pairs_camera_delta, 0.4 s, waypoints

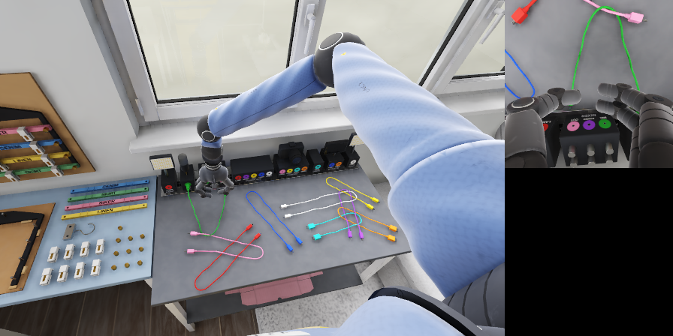R -162 111 1064, -7 68 73, -99 1 -11, 24, tips 0 -24 159, 15 23 160, -15 23 160. Base. Head -16 49. Camera 959, 4 -66 -75

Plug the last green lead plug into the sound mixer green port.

position x=+40 y=-19 z=+48 rotation rx=+1.1 ry=+4.0 rz=+0.4 grip=+1 thumb thumb_x=+0 thumb_y=-1 thumb_z=-1 index index_x=+0 index_y=+0 index_z=+0 middle middle_x=+0 middle_y=+0 middle_z=+0 | base forward=+0 left=+0 turn_left=+0.0
